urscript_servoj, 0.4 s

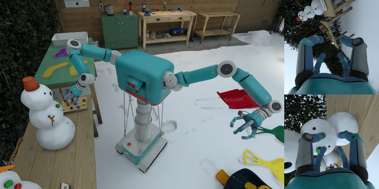R joints 109 59 -104 121 62 -88 -13, 508 -279 335, 57 -45 -69, 1 84 -54, 45, tips 0 -29 123, 30 0 123, 0 29 123, -30 0 123. L joints 44 134 -117 72 36 93 72, 151 712 416, 82 -39 -42, -49 -11 -86, 56, tips 0 34 123, 34 0 123, 0 -35 123, -35 0 123. Torso joints 385. Base. Camera 835 623 1028, -62 -48 -62, -62 79 1
servoj([1.8985, 1.0350, -1.8187, 2.1083, 1.0736, -1.5398, -0.2327]) # right
rq_move(163) # right
set_thumb([0.000, -0.029, 0.123]) # right
set_index([0.030, 0.000, 0.123]) # right
set_middle([0.000, 0.029, 0.123]) # right
set_ring([-0.030, 0.000, 0.123]) # right
servoj([0.7645, 2.3446, -2.0373, 1.2514, 0.6324, 1.6190, 1.2615]) # left
rq_move(142) # left
set_thumb([0.000, 0.034, 0.123]) # left
set_index([0.034, 0.000, 0.123]) # left
set_middle([0.000, -0.035, 0.123]) # left
set_ring([-0.035, 0.000, 0.123]) # left
set_torso([0.385])
set_base([0.000, 0.000, 0.0000])

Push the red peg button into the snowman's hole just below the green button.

servoj([1.8029, 1.2897, -1.8502, 2.2451, 1.1619, -1.3963, -0.3363]) # right
rq_move(162) # right
set_thumb([0.000, -0.030, 0.122]) # right
set_middle([0.000, 0.030, 0.123]) # right
set_ring([-0.029, 0.000, 0.122]) # right
servoj([0.7644, 2.3455, -2.0365, 1.2509, 0.6324, 1.6195, 1.2628]) # left
set_middle([0.000, -0.035, 0.124]) # left
set_base([0.000, 0.000, -0.0003])
